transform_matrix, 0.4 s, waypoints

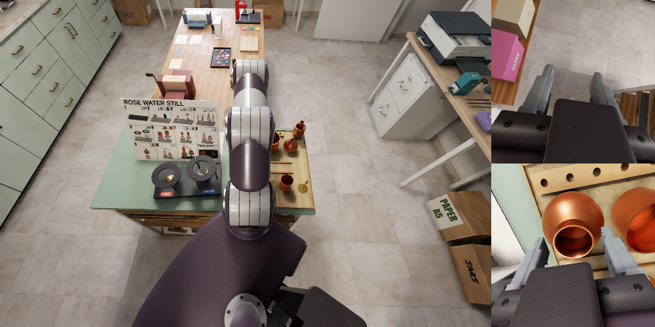R 317 -572 103, -1 1 -100, -83 -55 0, 74. L 355 392 245, 58 40 -71, 57 -82 1, 52. Base. Head -55 60. Camera -20 -57 877, 28 -41 -87, -82 -57 0
right matrix: 0.552 -0.834 -0.006 0.317 -0.834 -0.552 0.006 -0.572 -0.009 0.002 -1.000 0.103; gripper: 0.074
left matrix: 0.581 0.575 0.576 0.355 0.414 -0.818 0.399 0.392 0.701 0.007 -0.713 0.245; gripper: 0.052
base: 0.000 0.000 0.000
head: -0.968 1.044

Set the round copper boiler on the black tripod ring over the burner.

right matrix: 0.560 -0.828 -0.003 0.317 -0.828 -0.560 -0.003 -0.572 0.001 0.004 -1.000 0.093
left matrix: 0.584 0.571 0.577 0.355 0.409 -0.821 0.399 0.392 0.702 0.003 -0.713 0.245
